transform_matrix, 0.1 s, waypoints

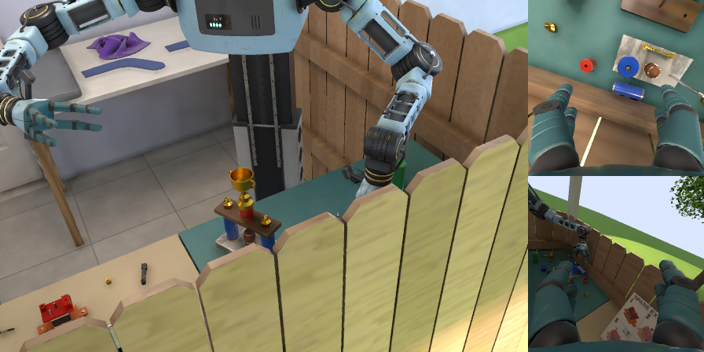R 542 -226 497, 16 98 -7, 93 -13 35, 112, tips 19 -66 131, 19 66 131, -19 66 131, -19 -66 131. L 427 362 184, 9 -7 -99, -83 55 -12, 112, tips 19 66 131, 19 -66 131, -19 -66 131, -19 66 131. Base. Camera 1304 374 1035, -75 -22 -62, -22 97 -8
right matrix: -0.334 0.929 0.159 0.542 0.121 -0.125 0.985 -0.226 0.935 0.348 -0.070 0.497; gripper: 0.112; thumb: 0.019 -0.066 0.131; index: 0.019 0.066 0.131; middle: -0.019 0.066 0.131; ring: -0.019 -0.066 0.131
left matrix: -0.550 -0.830 0.095 0.427 -0.835 0.545 -0.069 0.362 0.006 -0.117 -0.993 0.184; gripper: 0.112; thumb: 0.019 0.066 0.131; index: 0.019 -0.066 0.131; middle: -0.019 -0.066 0.131; ring: -0.019 0.066 0.131
base: 0.000 0.000 0.000

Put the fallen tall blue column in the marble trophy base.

right matrix: -0.336 0.928 0.159 0.542 0.121 -0.125 0.985 -0.227 0.934 0.350 -0.070 0.497
left matrix: -0.717 -0.697 0.022 0.431 -0.697 0.714 -0.066 0.408 0.030 -0.063 -0.998 0.139; index: 0.019 -0.067 0.131
